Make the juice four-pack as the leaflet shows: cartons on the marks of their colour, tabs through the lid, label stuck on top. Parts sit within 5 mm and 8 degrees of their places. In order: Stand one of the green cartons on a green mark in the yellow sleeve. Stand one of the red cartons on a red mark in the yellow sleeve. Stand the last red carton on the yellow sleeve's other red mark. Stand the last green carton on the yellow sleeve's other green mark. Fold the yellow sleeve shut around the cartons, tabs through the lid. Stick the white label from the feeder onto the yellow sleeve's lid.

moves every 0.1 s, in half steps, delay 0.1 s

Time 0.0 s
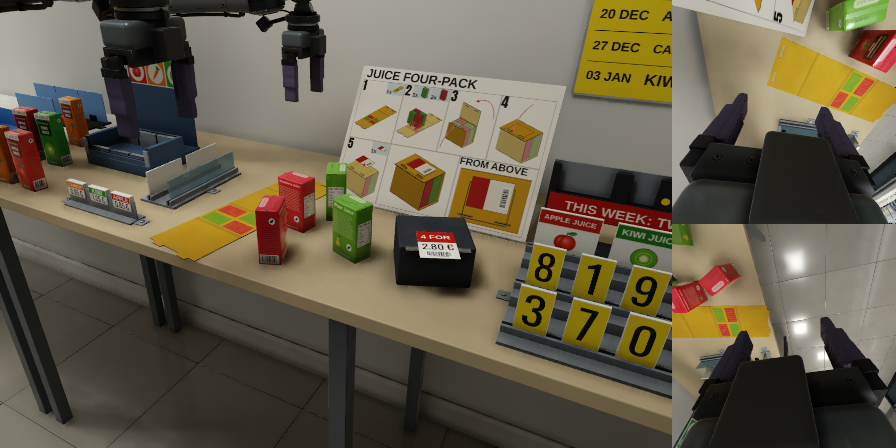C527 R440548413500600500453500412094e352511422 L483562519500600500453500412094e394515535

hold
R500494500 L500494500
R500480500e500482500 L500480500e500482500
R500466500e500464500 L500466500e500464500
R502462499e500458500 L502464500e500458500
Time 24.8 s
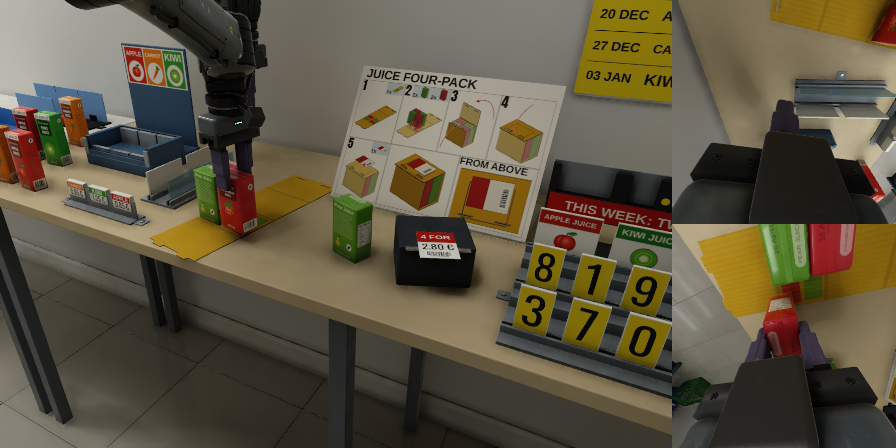C527 R453589459500600500562500579040e447497378 L448573541500600501439501421000e372486571

R495502513
R497500503
hold
hold
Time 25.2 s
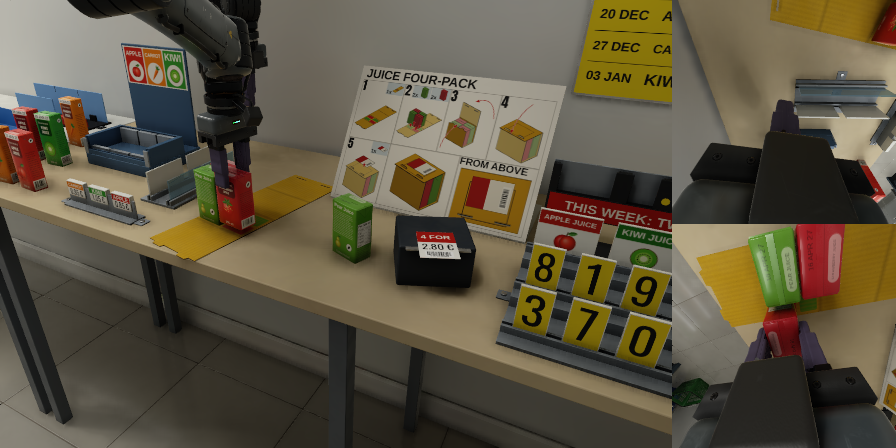C527 R452589463500600500562500579040e448498381 L448573541500600501439501421000e372486571

R499502504
R500506508
R499512512
R499514514
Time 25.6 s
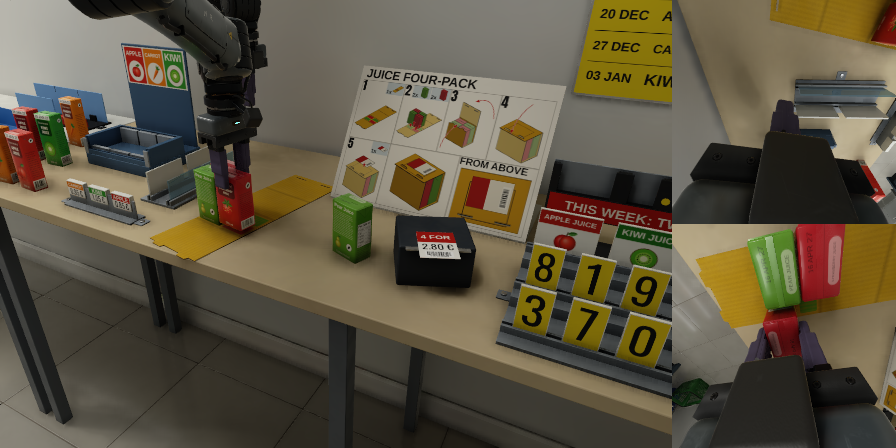C527 R452590463500600500562500579040e448499382 L448573541500600501439501421000e372486570

R500512510
R499510504500500500507
hold
R500500500
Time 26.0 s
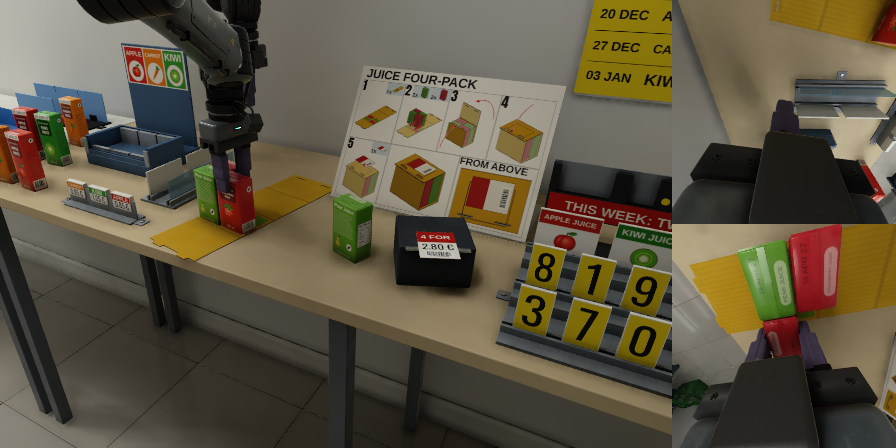C527 R452593465500600500562500579040e449500385 L448573541500600501439501421000e372486571

hold
hold
hold
hold
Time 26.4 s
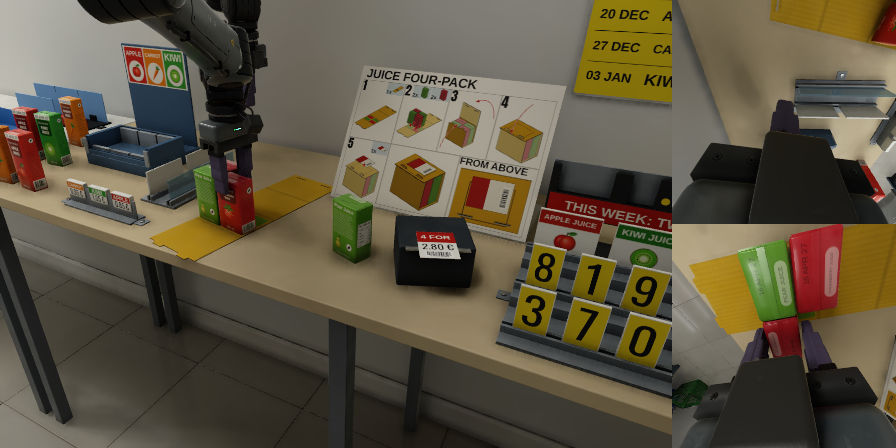C527 R452593465500600500562500579047e449500385 L448573541500600501439501421000e372486571

hold
R500486500
R502470499
R512454495500502502500
R525444489500506502538
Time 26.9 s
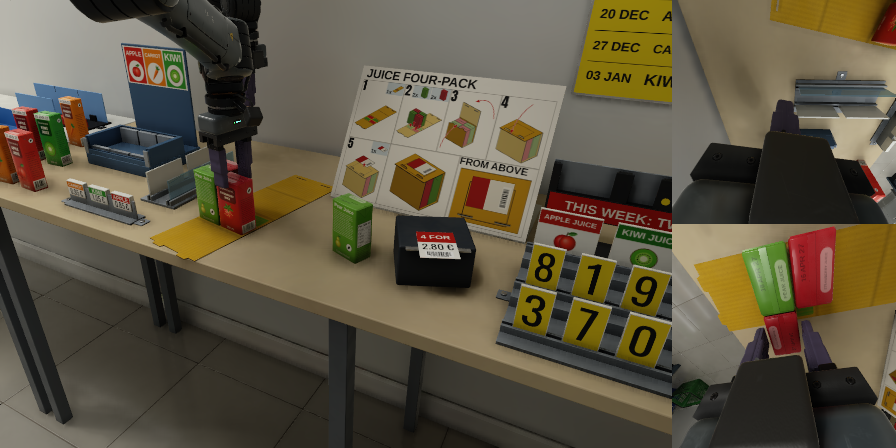C527 R452589465500600500562500578047e448500384 L448573541500600501439501421000e372486570

R544452480500518500500
R560468473500534500500
R567486471500550500500
R565500470500560500500
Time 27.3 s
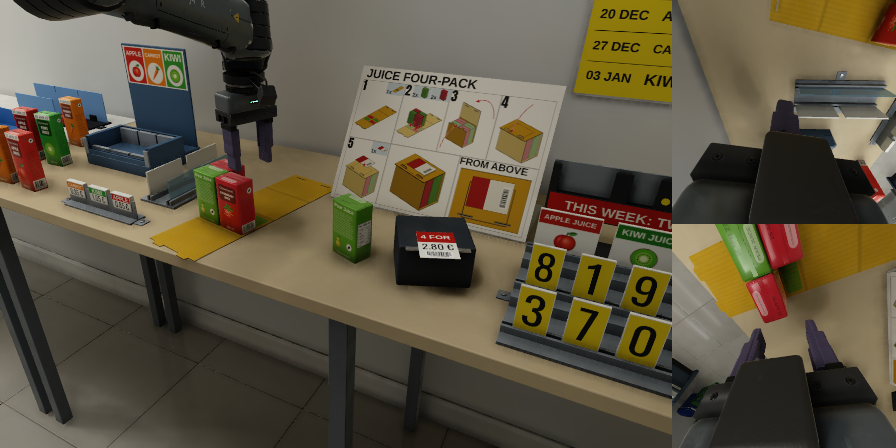C527 R463580461499600501576500565064e435499382 L448573541500600500439500421000e372486570

R567506471498566500500
R567506471498566500500
R564504472500566498500
R565504470500566498500
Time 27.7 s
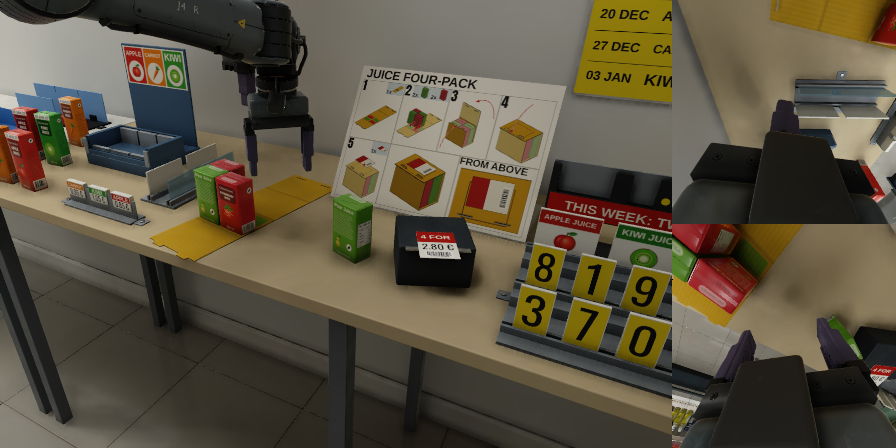C527 R477581455499600501598501521085e425501389 L448573541500600501439501421000e372486570

R564504472498566500500
R564504474498564500500
R564504472500564500500
R565502470500564500500
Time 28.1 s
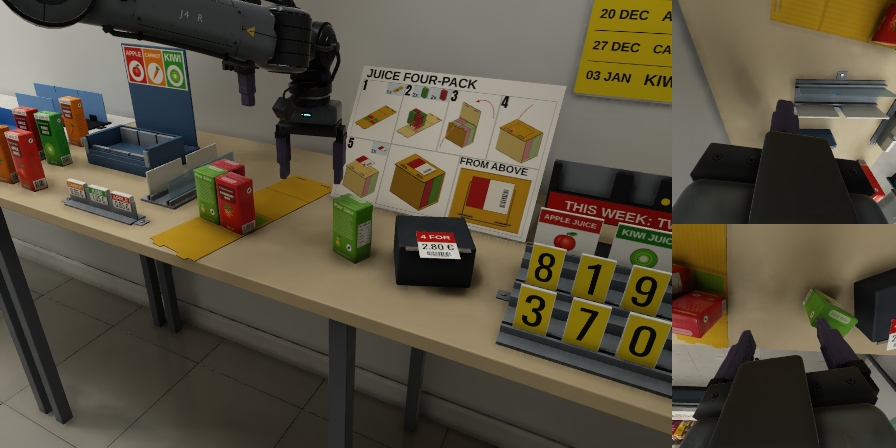C527 R491582448500600500596500472085e421504399 L448573541500600501439501421000e372486571

R564504474498564500500
R560504473499560498500
R546502478499546498500
R530502487500530500500
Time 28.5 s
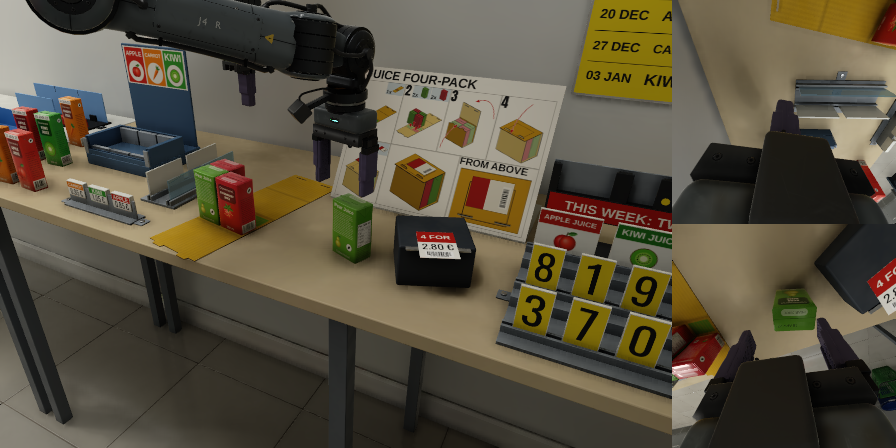C527 R504583442500600500573500431085e424506409 L449573541500600501439501421000e372486571

R516500493500516500500
hold
hold
hold
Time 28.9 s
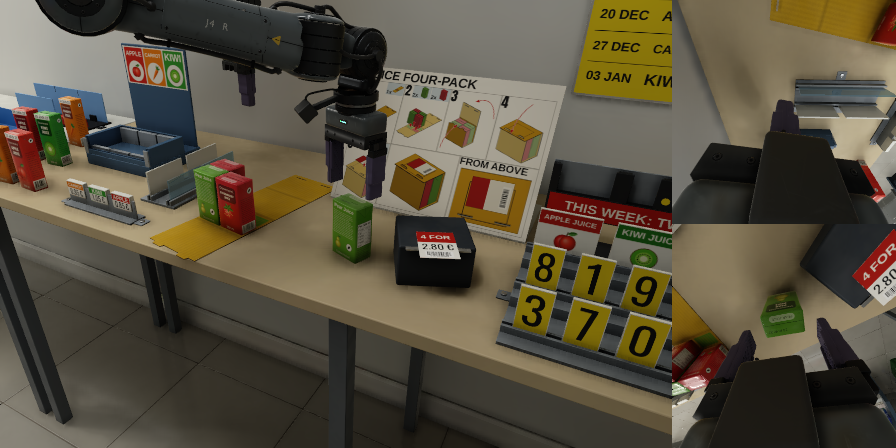C527 R507583441500600500565500424085e426507411 L448573541500600501439501421000e372486571

R500510502
R500522502500498500500
R502536500
R502544500500498500500
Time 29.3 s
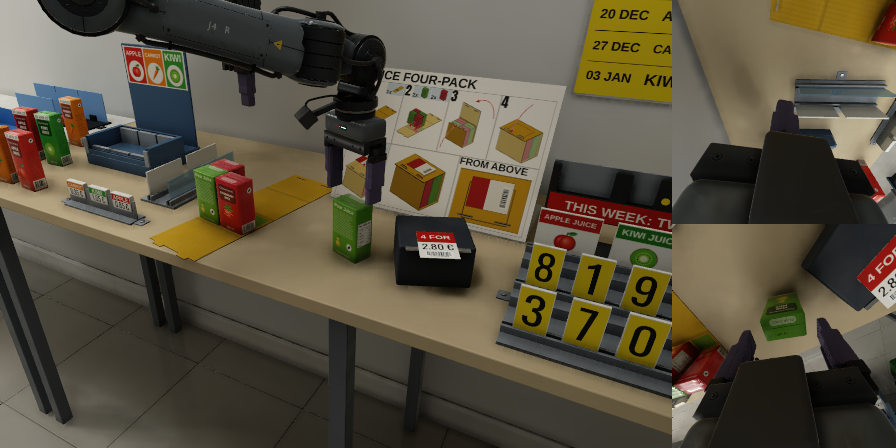C527 R507586441500600500566500425085e427507410 L448573541500600501439501421000e372486571

R500540500500498500500
R498528500
R500514500
hold
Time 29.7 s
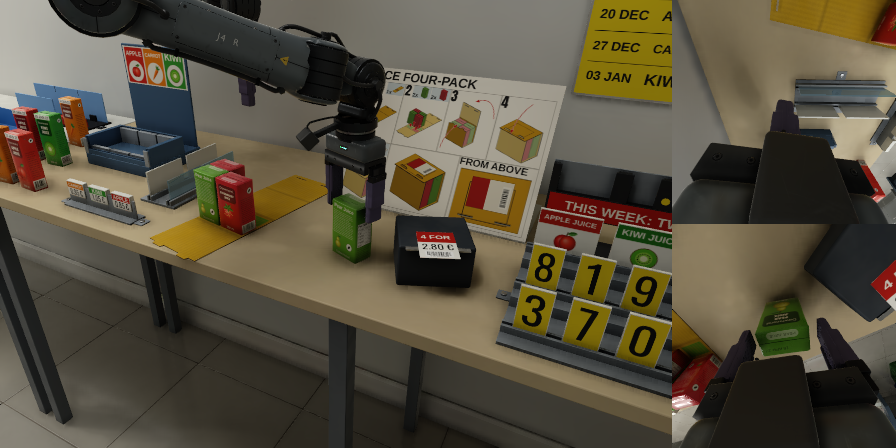C527 R507594441500600500566500425085e430507408 L448573541500600501439501421000e372486571

hold
R498500500500500500474
hold
hold
hold
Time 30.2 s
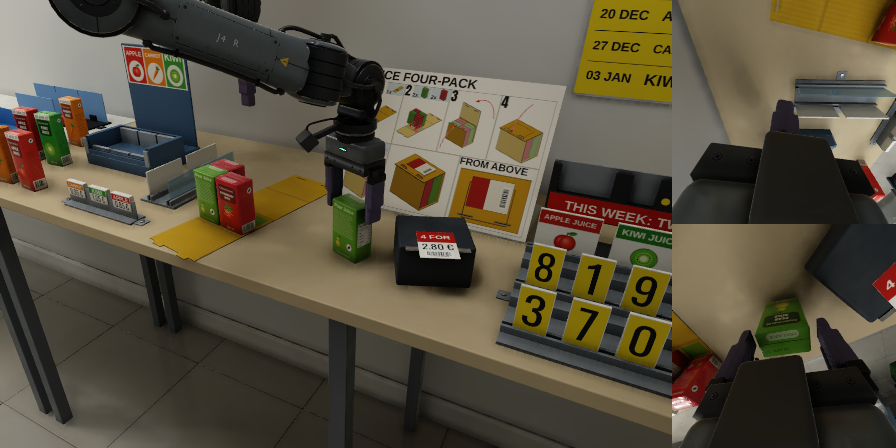C527 R507594441500600500566500425078e431507408 L448573541500600501439501421000e372486570

hold
hold
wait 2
R497488503
R492478508
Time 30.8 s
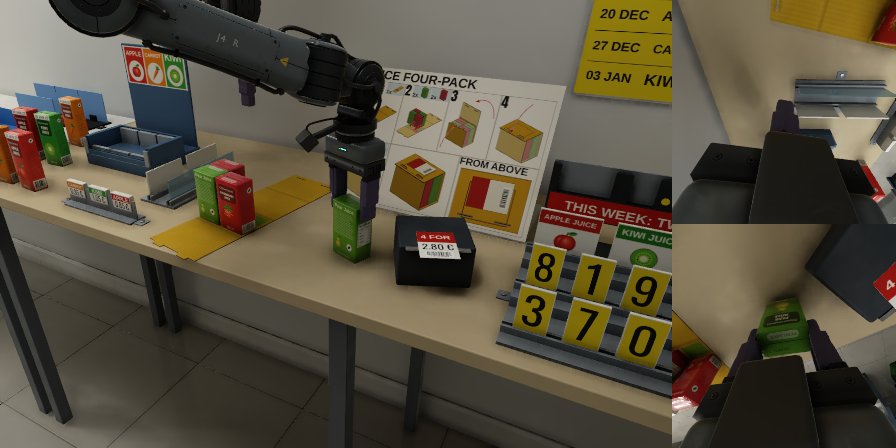C527 R507594441500600500566500425061e431507408 L448573541500600501439501421000e372486570

R473474527500496500500
R453474544500492500500
R432482560500490500500
R422490570500490500500
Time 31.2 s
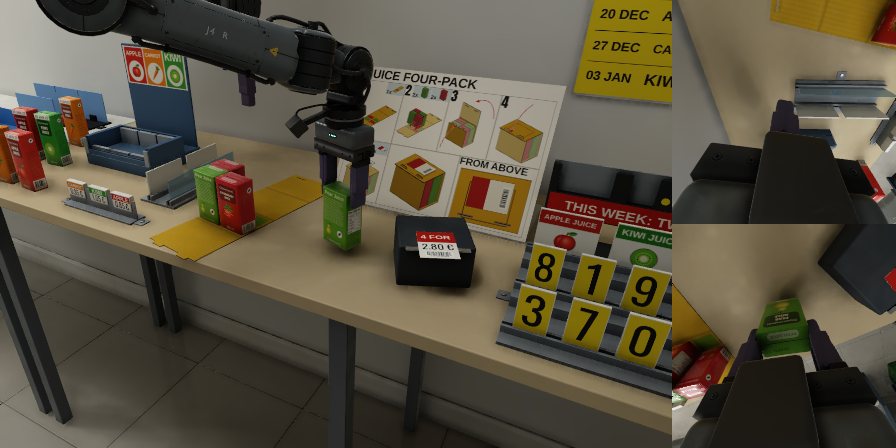C527 R501589447500600500569500427061e426506407 L448573541500600501439501421000e372486570

R417494573500490500500
R417494573500488500500
R417496573500488500500
R420496569502490500500
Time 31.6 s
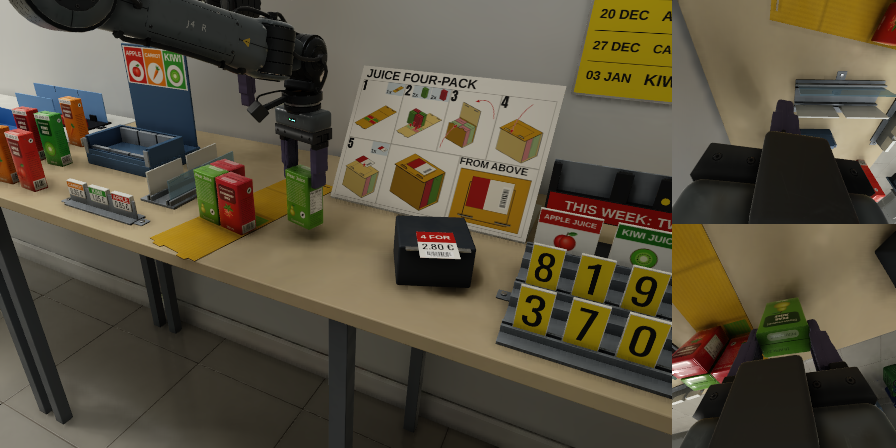C527 R483588462500600500574500433062e424505400 L448573541500600501439500421000e372486570

R424502550502492500500
R431506531500494500500
R450508511
R471508499
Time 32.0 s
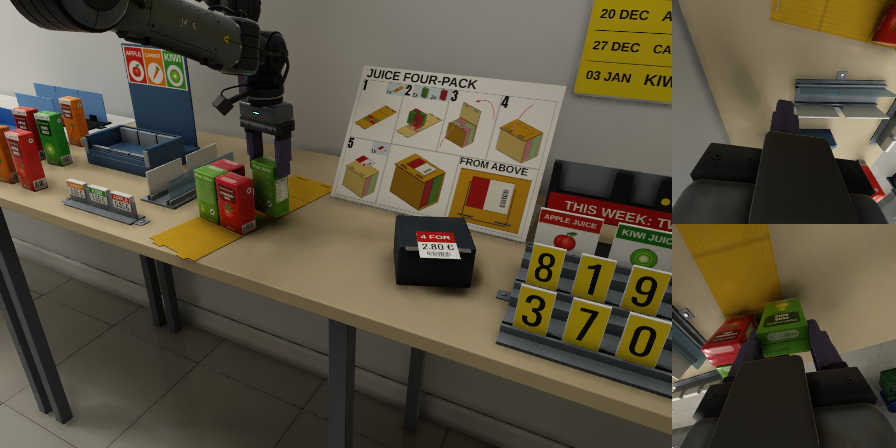C527 R466588473501600500578499438062e429504396 L448573541500600501439501421000e372486570

R486504497
hold
hold
hold
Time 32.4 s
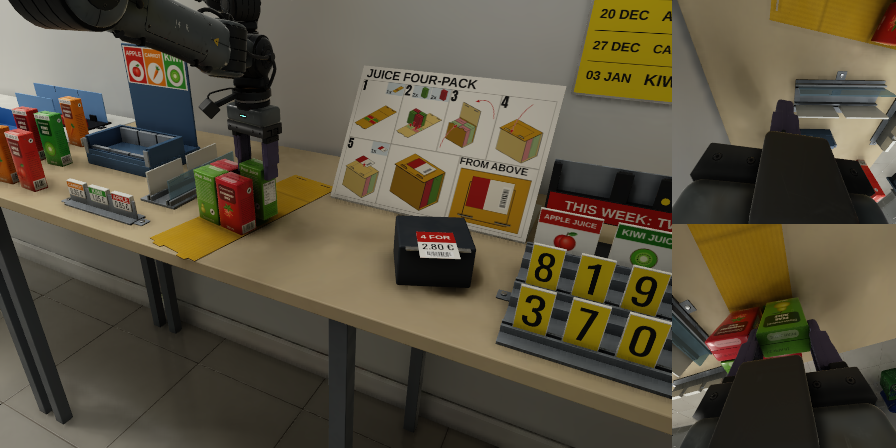C527 R462589473500600500579500438062e429504395 L448573541500600501439501421000e372486570

R499504498
R497508495500498500500
R496512493
R496514493
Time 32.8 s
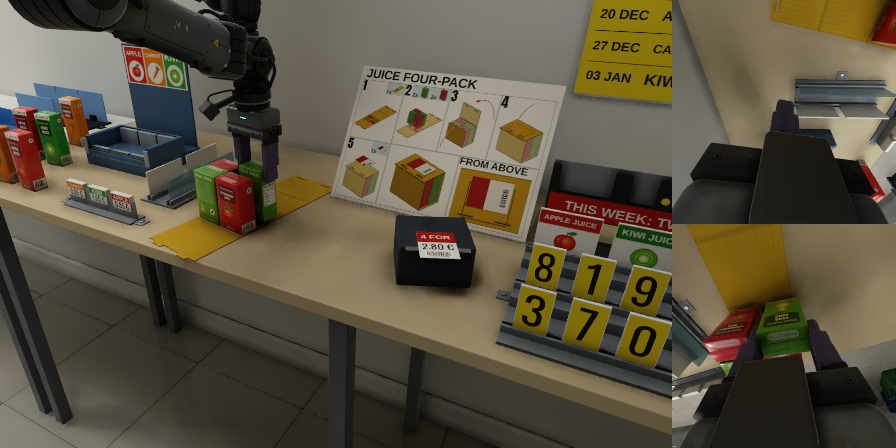C527 R462590473500600500579500438062e429504394 L448573541500600501439501421000e372486570

R495514495
R497510497500500500508
R500504500
hold
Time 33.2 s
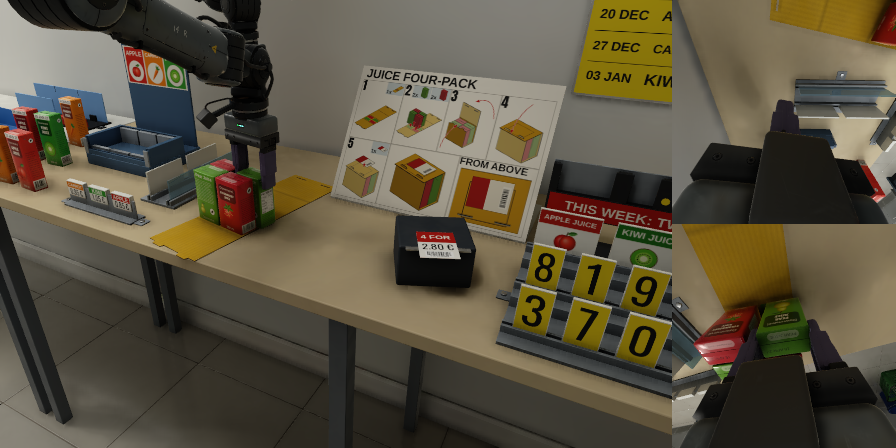C527 R461593471500600500579500439062e429504394 L448573541500600501439501421000e372486570

hold
hold
hold
R500486500 L515506495
R502472500500498500460 L533514489
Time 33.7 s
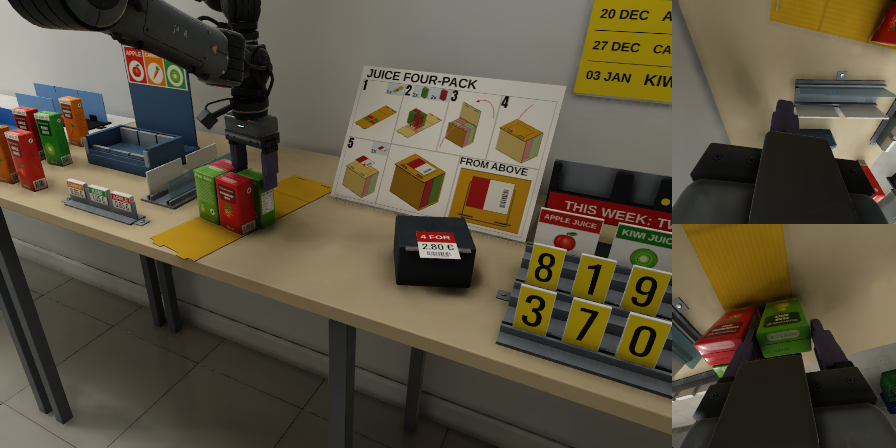C527 R461593472500600500579500439070e429504394 L448573541500600501439501421000e372486571

R508462494502492500460 L556522482
R515458489504482501460 L573528480
R525468479506464501500 L582532476
R537484474508448502500 L584532477
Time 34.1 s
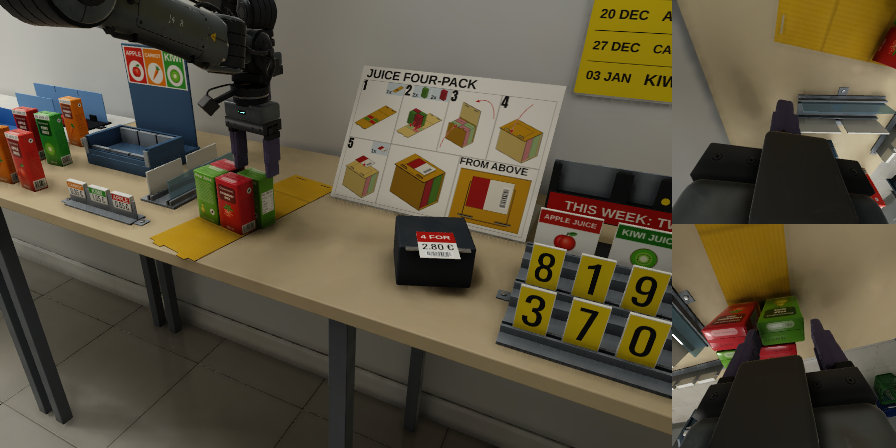C527 R462586471500600502583501444070e427502391 L460577538500600500439500421000e381494565

R540496470512440503460 L584532477
R540500468512436501460 L582532476
R538504468512436501500 L579534478
R533508473512436501500 L575536479498500500500
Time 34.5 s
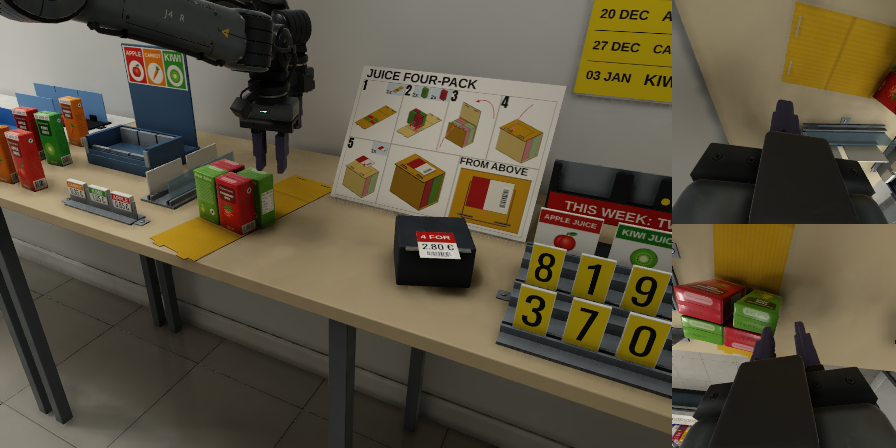C527 R471584464497600509599505485027e420502394 L478585532500600501439500421000e399503560

R520520486512436501500 L557544485
R508534494510436502500e548510499 L533556489
R499544498510436502500e553506494 L513566497
R495546503512438503500 L504566501
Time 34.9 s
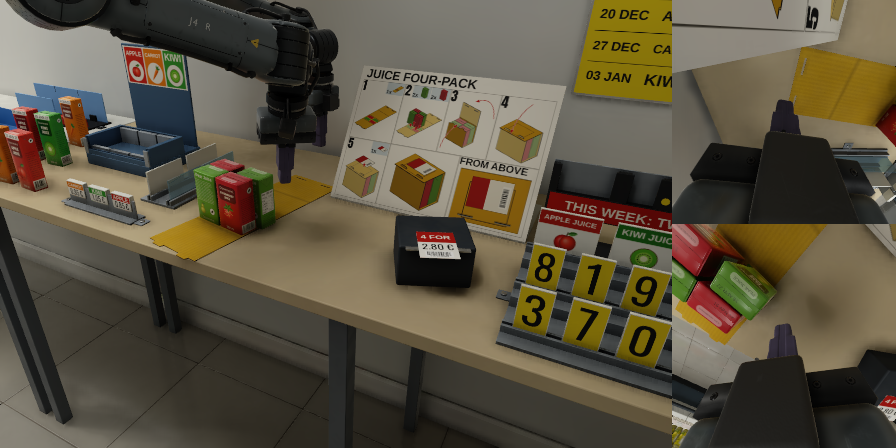C527 R476588460490598514594505534000e427504396 L491595529500600500438500421000e414507559

R495548503512440501500 L500552500
R495550503510446500500 L500534500
R490556506508462502500 L498518500
R488558509504478501500
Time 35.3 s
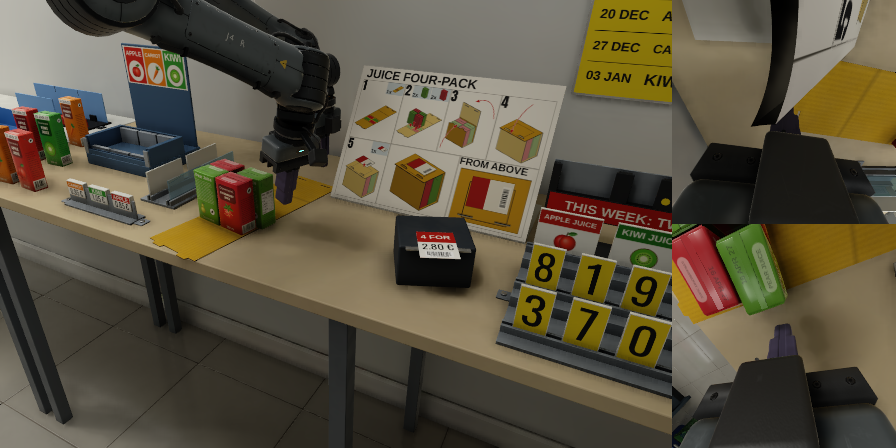C527 R475599461482597516569501572000e439504395 L491607529500600500438500421000e420507560

R488548509502490500500
R492532506
R495516503
hold
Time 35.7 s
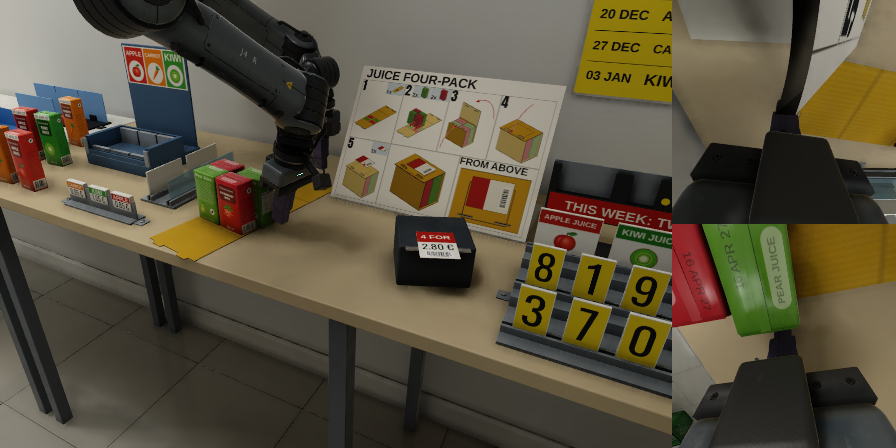C527 R473609463479597516561500579000e444505398 L491607529500600500439500421000e420507560

hold
hold
R497500503
R490500508
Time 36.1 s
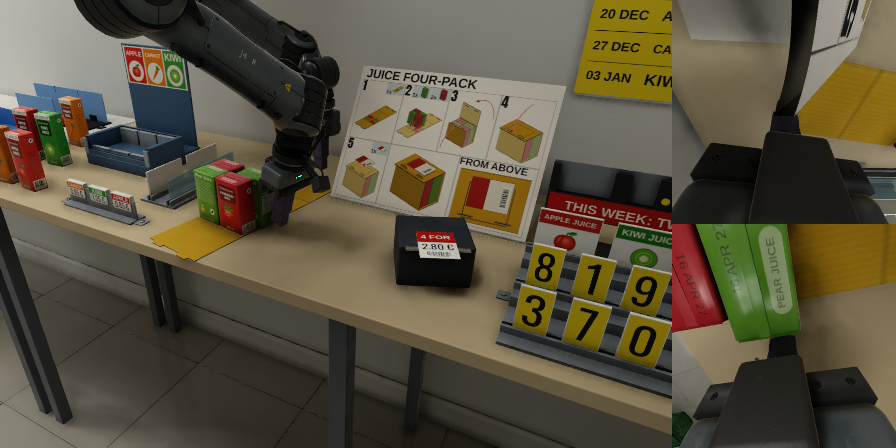C527 R472610463479597516562500579000e444505398 L491607529500600500439500421000e420507560

R485500513
R483500512
R485500513
R485500511
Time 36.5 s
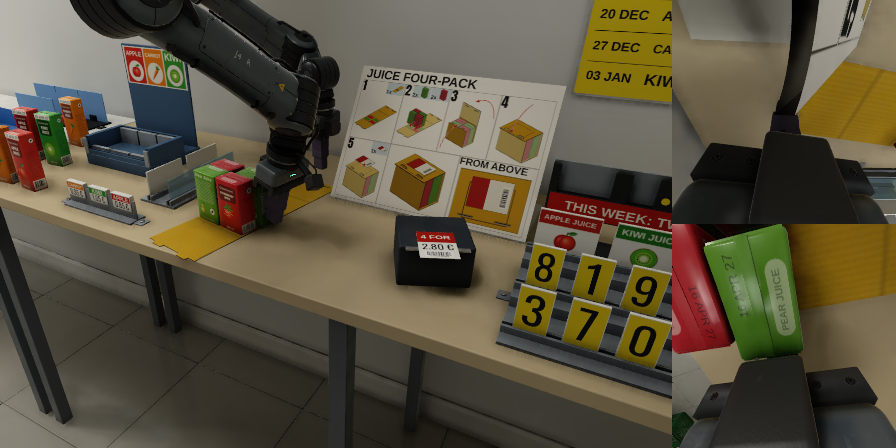C527 R469610465479597516562500579000e443505398 L491607529500600500439500421000e420507560

R489500510
R492500506
hold
hold
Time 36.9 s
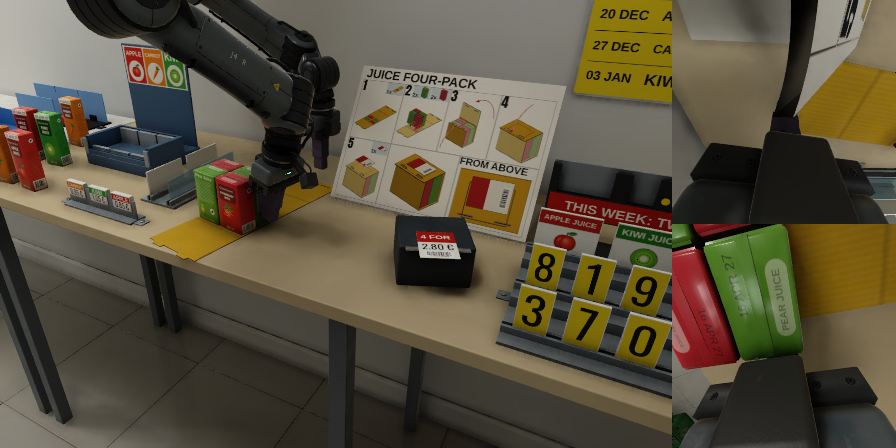C527 R467610467479597516562500579000e442506399 L491607529500600500439500421000e420507560

hold
hold
hold
R498500501
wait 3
R504496493500500498500
R503494480499500496500
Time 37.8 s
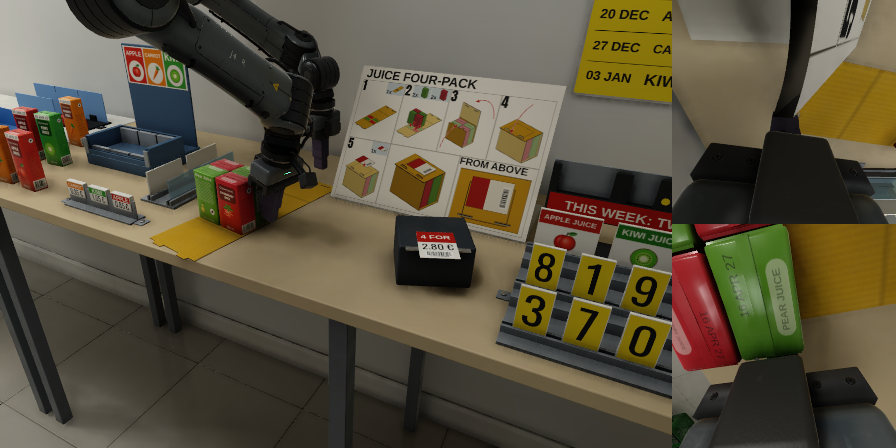C527 R467610467480597516562500579000e442506399 L491607529500600500439500421000e420507560

R489492452492500490500
R467490431487500485500
R442490414482500479500
R424490414483500477500
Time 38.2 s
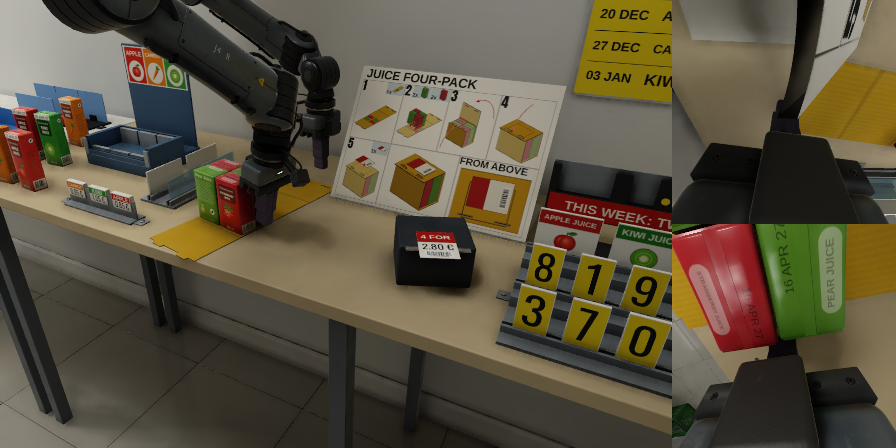C527 R464608458487599511562500579000e438502389 L491607529500600500439500421000e420507560

R402492438486500482500
R391498466490500489500e474476463
R385504491
R385510500 L500502500
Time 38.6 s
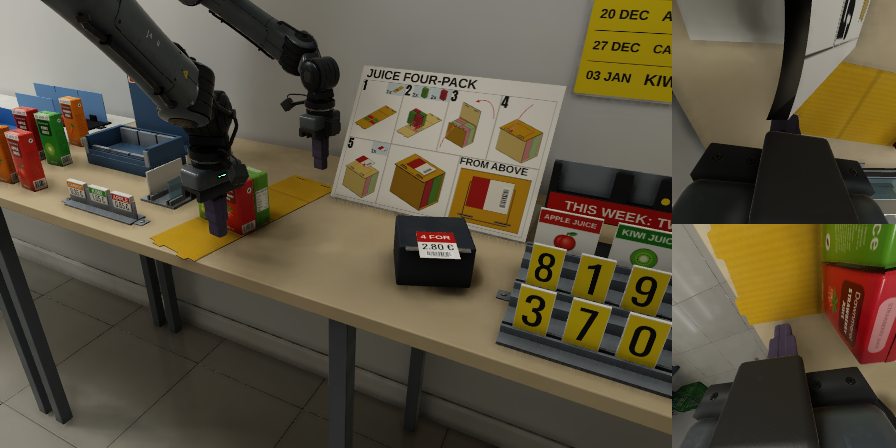C527 R444607444499600500561500579000e432495374 L491607529500600500439500421000e420507560

R407520492 L500512500
R435530487 L500524498
R466532488 L500532498
R488528491 L502532500
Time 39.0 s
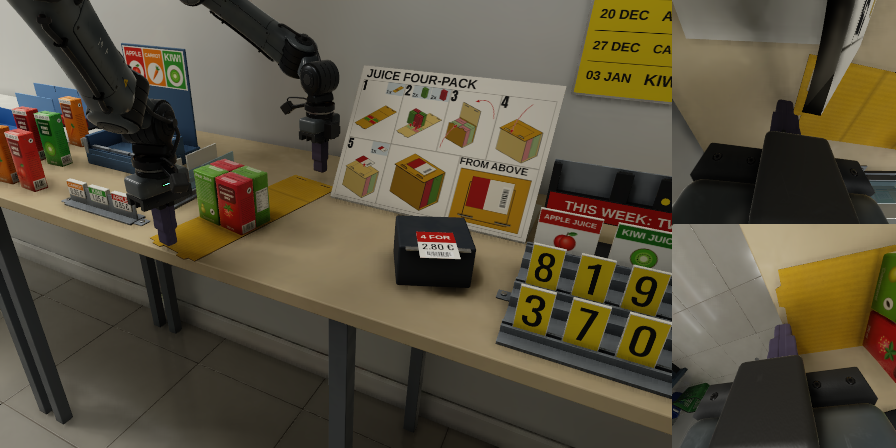C527 R424611442500600500561500579000e428495376 L491610529500600500439500421000e422507559

R497520495 L501524502
R500512500 L500514500
hold
hold
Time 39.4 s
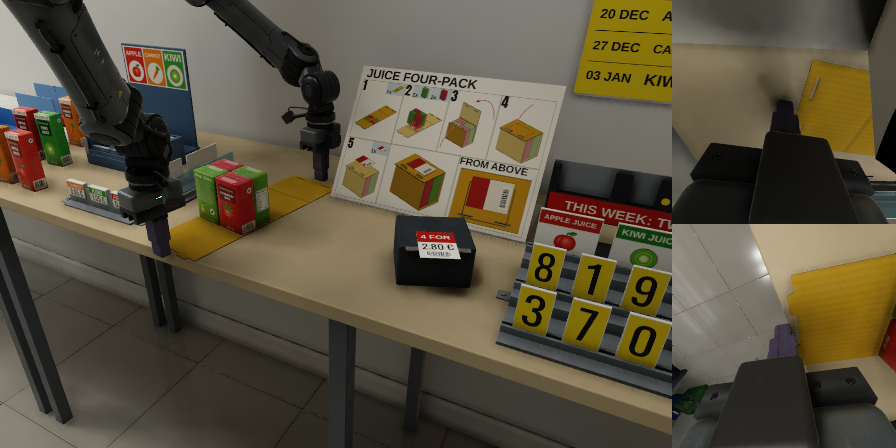C527 R422615440500600500561500579000e427496378 L491615529500600500438500421000e425507558

R503504503 L497504497500500500500
R505504505 L495504495
R508504510 L492504492
R511502515 L489502487
R514502518 L487502487
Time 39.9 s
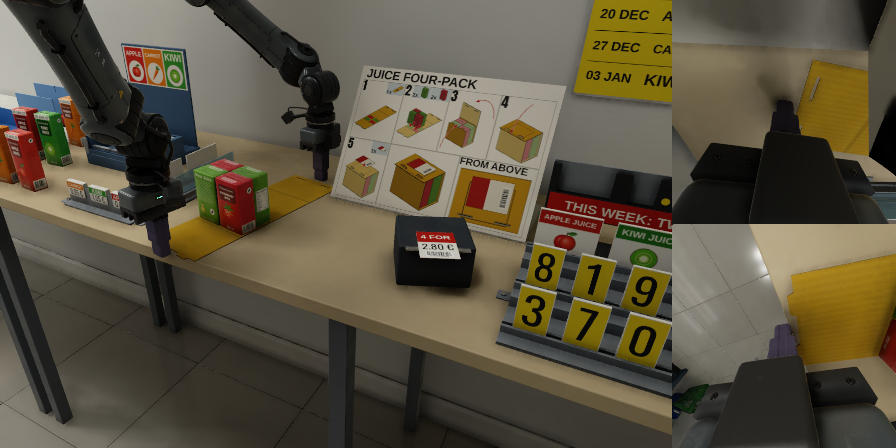C527 R422615440499600499561501579000e427496378 L491615529500600500439501421000e425507558

R510502511 L492502492
R507500506
L495500497
R503496503502500499500 L497496497
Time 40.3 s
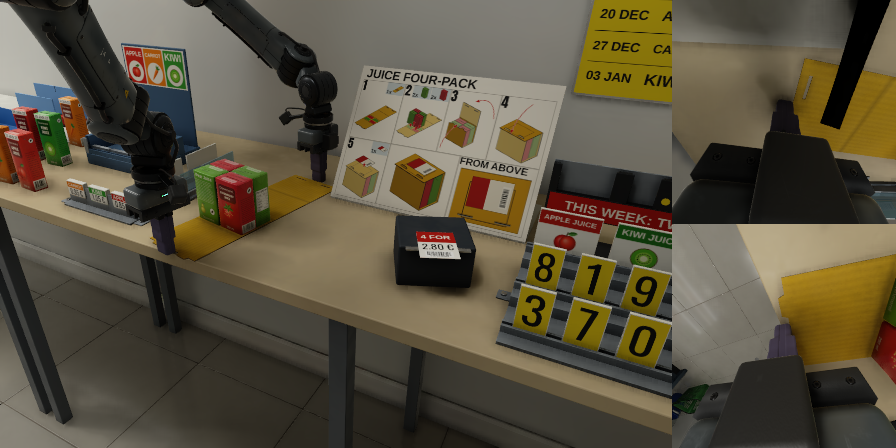C527 R423615443499600499561501579000e427497379 L490615527500600500438500421000e424507558

R505490505 L497492497498500501500
R505482505503500497500 L495484495497500503500
R507474506505500495500 L495476495495500505500
R508466510510500494500 L492470492492500506500
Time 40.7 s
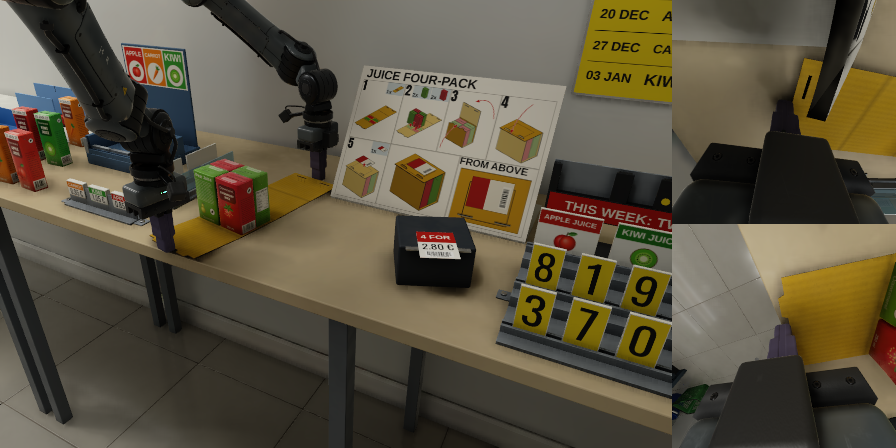C527 R423613443500600500561500579000e427496377 L490613527500600500439499421000e423507558

R511462513510500492500 L491466488490502508500
R514458518511500490500 L486462482490502508500
R518456521512500491500 L482462479490500508500
R523458526512500493500 L481464477489500510500
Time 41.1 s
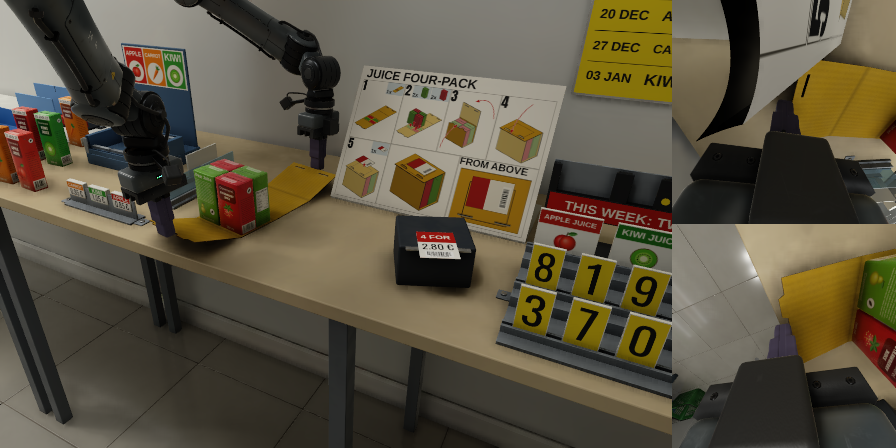C527 R425605444505600506561492579000e428493373 L489605525495600494439492421000e419507556

R524460528510500492500 L479466475490500508500
R528464531510502492500 L476468472490500508500
R526468531510502492500 L478472472490500508500
R516472520510502492500 L486478482492500506500
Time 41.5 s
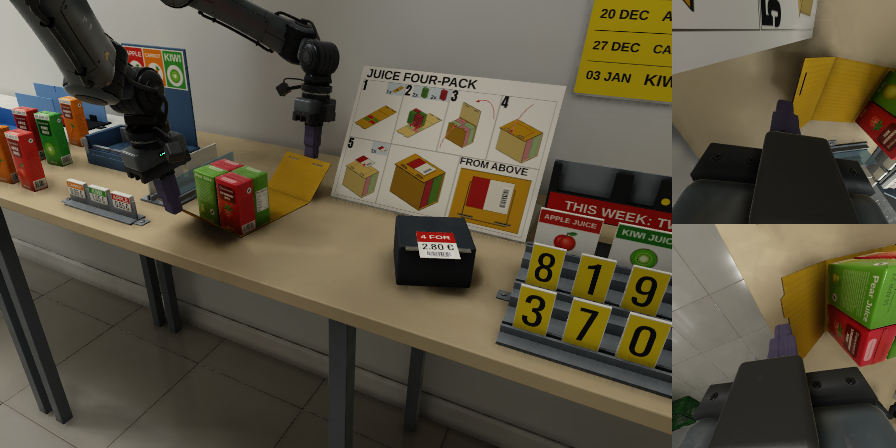C527 R428596449510599513561484578000e430491370 L485597521490599487439484422000e414508549

R503478503510504492500 L495482495492500506500
R486494482511506490500 L507496512492500506500
R474512469513508489500 L519512525493500504500
R473530467515510487500 L525528533495500505500
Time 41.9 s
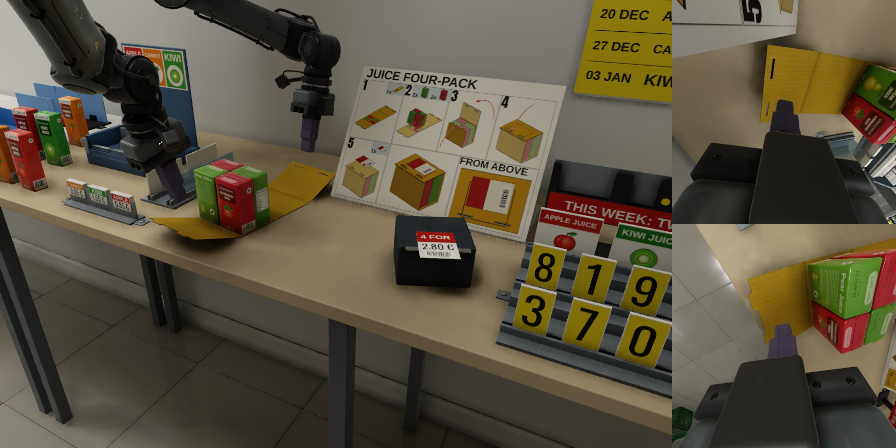C527 R429592450517597519561474575000e429489367 L484594520485597481440476423000e414508541

R473544467516510485500 L526540531494500507500
R477552474516508483500 L521546525492500508500
R482550481516508483500 L515544522490500508500
R491540488513506487500 L509536514490500506500
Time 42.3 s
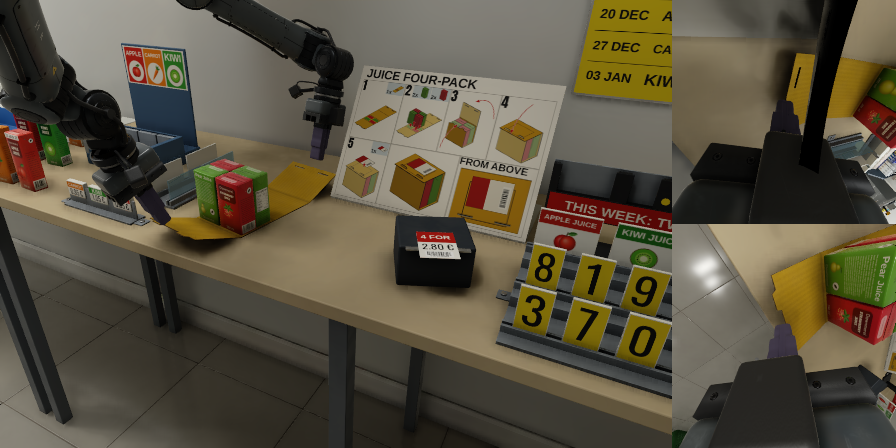C527 R423601443528591529563459566000e424489368 L489602526480595476441469425000e426508544

R494526492510504492500 L504524507493500504500
R497514495 L503512503495500503500
L502502500
hold
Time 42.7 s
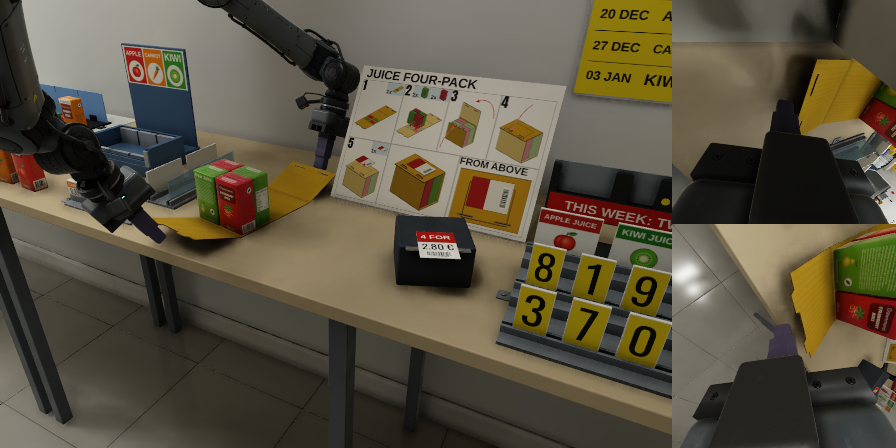C527 R422607441536587535562450561000e420491372 L490608528477593470443462427000e434508547

hold
hold
hold
R503502503 L498502500
R505504505 L497504497
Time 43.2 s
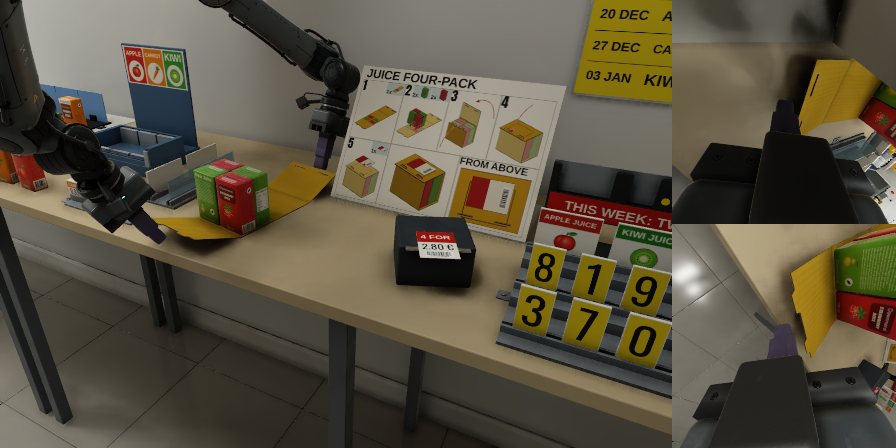C527 R422607441536587535562450561000e420491373 L490608528477593470443462427000e434508547

R508506510 L495508495
R509508512 L494510492
R513510515 L492510490
R513508515 L489506485
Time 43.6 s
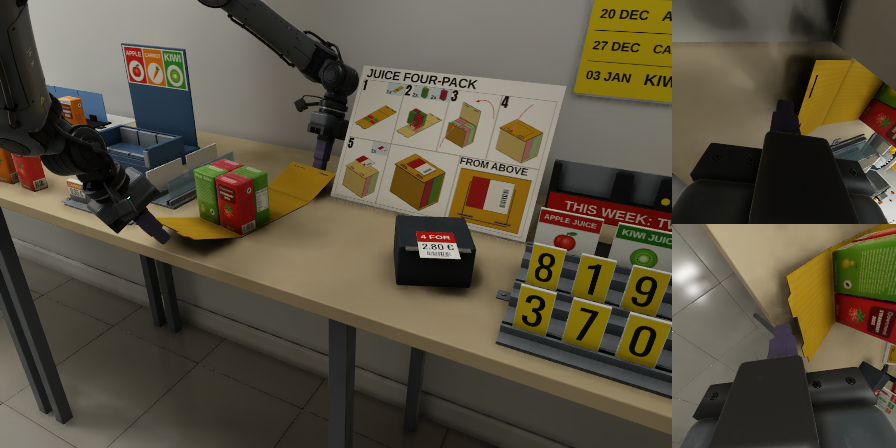C527 R423608443536587535562450561000e421492374 L489609527477593470443462427000e434508547

R513498515500500498500 L488496483
R512484517 L486482482
R516470520502502499500 L482468479
R518462521 L478462472
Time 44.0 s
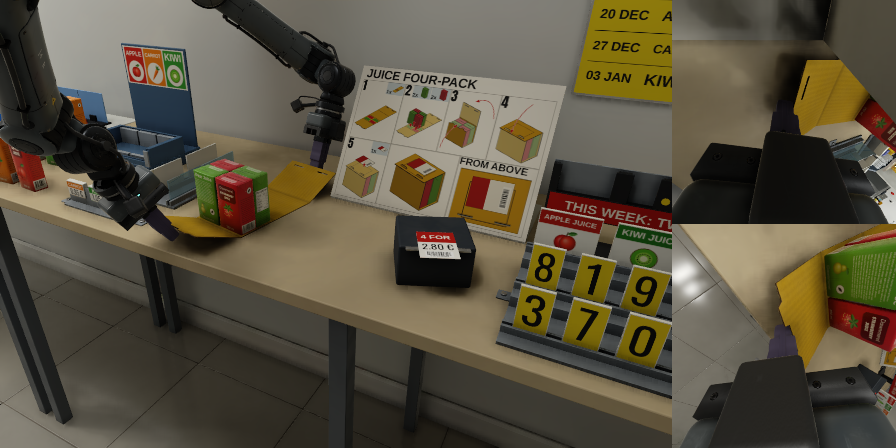C527 R426608447536586535561449561000e421493375 L487608524477593471443463427000e430508545

R519460523503504497500 L475462467
R522462528503506495500 L476464470
R520470527503508495500 L474470469
R518478527506510493500 L474476469
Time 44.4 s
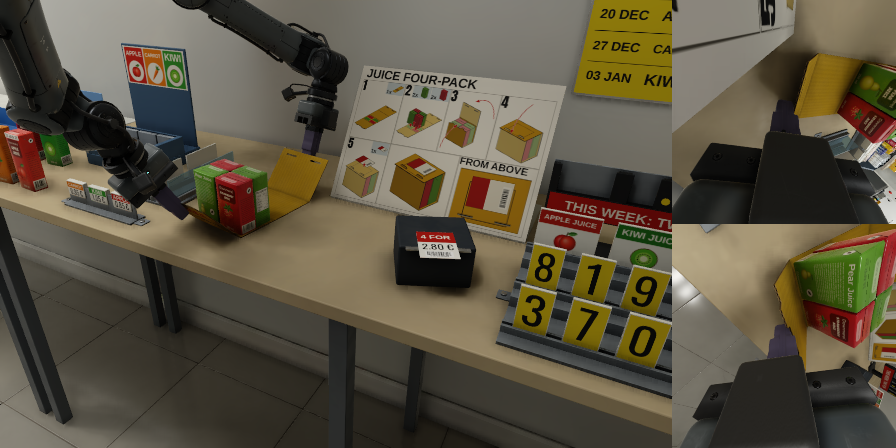C527 R431599452539585536562447558000e422492373 L483599518477593471443463427000e422508538

R515486524509514490500 L474478469502500499500
R513492522511516488500 L476474472505500497500
R512496517511516486500 L474466471505500495500
R513498515510516484500 L473458467508500492500
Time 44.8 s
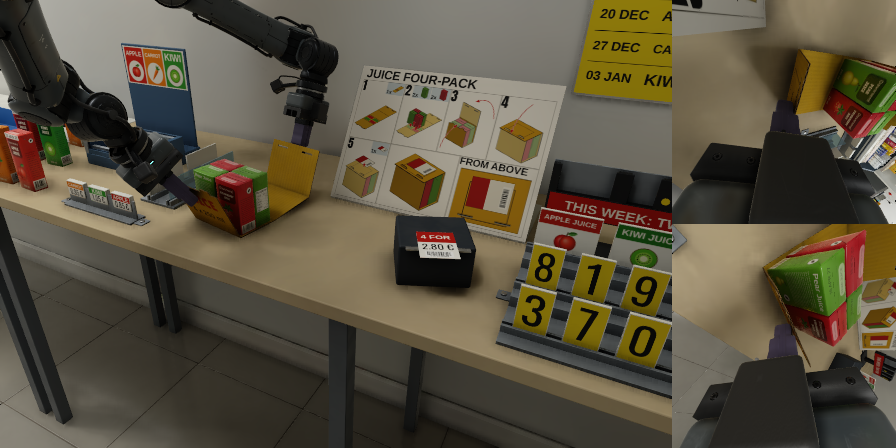C527 R434596457548580536564440548000e419494377 L477594511478594472442465426000e414508533

R511500515510516482500 L470456462506500491500
R512500517513514480500 L467458457504500491500
R511498515511512480500 L464462452503500488500
R509498512510508482500 L461466450503500486500
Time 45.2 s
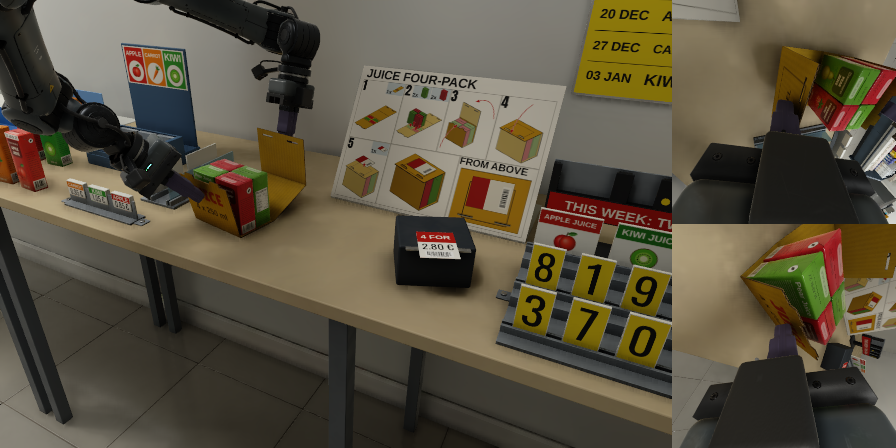C527 R437596461563569536560428535000e413497386 L471584503485596477440473425000e401505533

R510500511510504482500 L457472447501500486500
R510500509508504483500 L456480442499500487500
R506500508505504487500 L456488442499498487500
R503500507504502491500 L456494442499498487500
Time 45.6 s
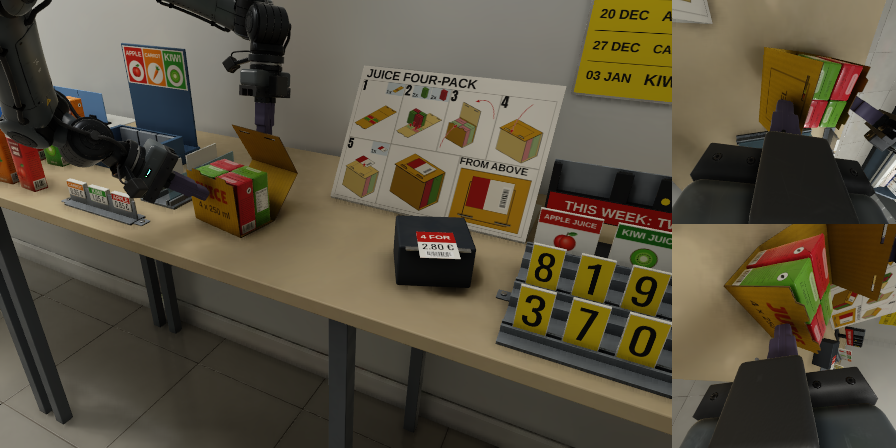C527 R439595463573557538550418527000e409499395 L462578491495598479438480424000e394504550

R501500502 L456502444499500487500
L457508447499500487500
L462512454500498490500
L466514459502498492500
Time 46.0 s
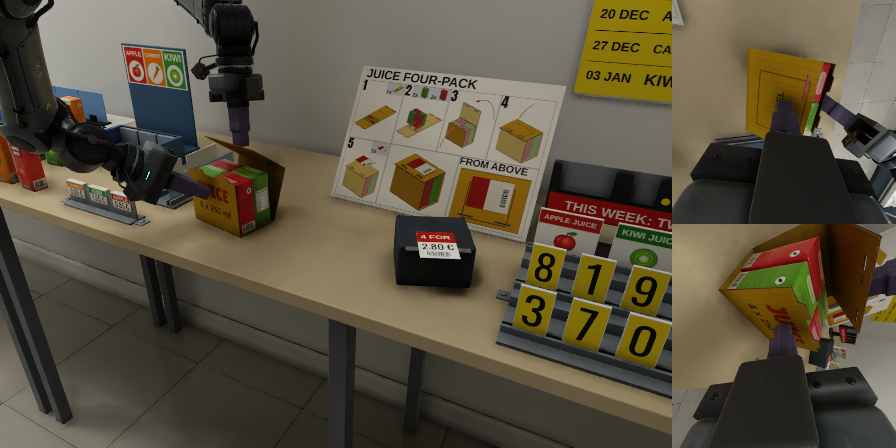C527 R439595464575553538547415524000e408499398 L453578479505598479437486423000e406503566

L471516464502500492500
L476516472501500494500
L480514479503500497500
L485512484502500499500
